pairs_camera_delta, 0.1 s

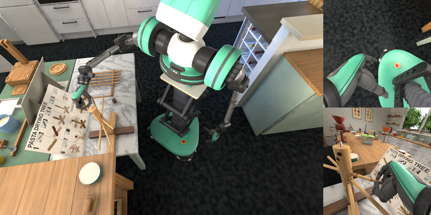R -437 5 870, 28 84 45, -62 52 -59, 0, tips 18 34 106, 19 54 109, 7 44 69, -10 41 61, -21 40 55. L 375 231 1257, -48 -1 88, -20 -97 -12, 96, tips 15 12 123, 21 -106 124, 4 -106 125, -13 -107 122, -28 -104 102. Base. Camera 1718, -3 -53 -85

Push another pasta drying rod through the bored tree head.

R: position x=+11 y=+7 z=-4 rotation rx=-0.3 ry=-0.2 rz=+0.1 thumb thumb_x=+1 thumb_y=+3 thumb_z=-2 index index_x=+1 index_y=-4 index_z=-2 middle middle_x=+0 middle_y=+0 middle_z=+0 ring ring_x=+0 ring_y=+0 ring_z=+0 little little_x=+1 little_y=+0 little_z=+0 | L: thumb thumb_x=+0 thumb_y=+0 thumb_z=+0 index index_x=+0 index_y=+0 index_z=+0 middle middle_x=+0 middle_y=+0 middle_z=+0 | base forward=+0 left=+0 turn_left=+0.0
